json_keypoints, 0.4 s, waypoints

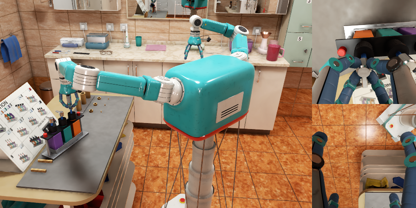R 390 -299 319, 0 0 -100, 0 100 0, 126, tips 0 -73 123, 72 0 123, 0 72 123, -72 0 123. L 459 523 208, -1 1 -100, -90 44 1, 15, tips 0 14 122, 15 0 122, 0 -14 123, -14 0 123. Base. Camera -766 980 868, 68 -57 -47, -64 -77 0
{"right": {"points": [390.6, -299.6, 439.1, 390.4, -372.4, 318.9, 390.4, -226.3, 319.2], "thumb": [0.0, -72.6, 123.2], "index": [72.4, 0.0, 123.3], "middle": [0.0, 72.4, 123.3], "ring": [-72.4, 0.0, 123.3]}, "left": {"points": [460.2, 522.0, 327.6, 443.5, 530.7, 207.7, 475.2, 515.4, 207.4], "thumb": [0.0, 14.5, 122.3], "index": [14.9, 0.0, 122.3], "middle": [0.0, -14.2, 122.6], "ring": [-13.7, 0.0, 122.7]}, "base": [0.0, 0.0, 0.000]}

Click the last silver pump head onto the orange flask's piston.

{"right": {"points": [390.7, -299.1, 439.1, 390.6, -372.1, 319.1, 390.6, -226.0, 319.1], "index": [72.3, 0.0, 123.3], "ring": [-72.3, 0.0, 123.3]}, "left": {"points": [460.5, 522.0, 315.6, 450.1, 527.5, 195.7, 468.7, 518.6, 195.4], "thumb": [0.0, -7.5, 108.3], "index": [-15.6, 1.0, 100.8], "middle": [0.0, 16.3, 100.1], "ring": [17.3, 1.0, 100.2]}, "base": [-0.3, 0.0, 0.000]}
